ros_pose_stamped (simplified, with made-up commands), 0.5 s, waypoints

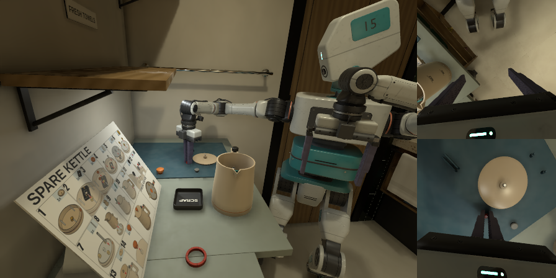R 279 -584 820, 0 0 -100, 36 93 0, 11. L 439 -37 981, 0 0 -100, 0 100 0, 128. Base. Camera 1043 -163 1261, -86 -36 -35, -40 91 5
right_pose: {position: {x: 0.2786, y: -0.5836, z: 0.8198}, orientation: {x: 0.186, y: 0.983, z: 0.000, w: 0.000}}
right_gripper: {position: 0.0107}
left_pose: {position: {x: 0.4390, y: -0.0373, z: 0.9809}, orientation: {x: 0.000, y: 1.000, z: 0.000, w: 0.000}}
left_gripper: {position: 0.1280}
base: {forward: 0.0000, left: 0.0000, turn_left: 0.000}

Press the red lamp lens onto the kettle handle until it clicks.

right_pose: {position: {x: 0.2833, y: -0.5685, z: 0.8610}, orientation: {x: 0.144, y: 0.990, z: 0.000, w: 0.001}}
right_gripper: {position: 0.0000}
left_pose: {position: {x: 0.4393, y: -0.0374, z: 0.9809}, orientation: {x: 0.000, y: 1.000, z: 0.000, w: 0.000}}
